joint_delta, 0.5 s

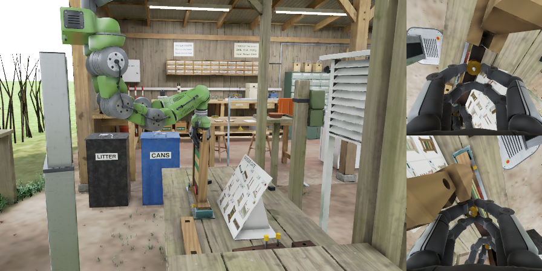R joints -20 9 46 60 126 146 -2, 539 -15 1029, 2 9 -100, -82 57 3, 0, tips 18 -7 148, 18 8 147, -18 9 147, -18 -6 146. L joints -13 13 52 45 126 140 -39, 577 89 1025, 0 0 -100, 100 4 0, 19, tips 19 17 145, 18 -18 145, -18 -4 140, -18 5 140. Torso joints 832. Base. Camera -75 -1495 1364, 38 91 -18, 92 -39 1

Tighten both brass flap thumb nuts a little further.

R500501500499500500500500t493504498i500500500m500499500r500496502 L500496512490499501454485t499459472i500555454m500539465r500461465 B500500500
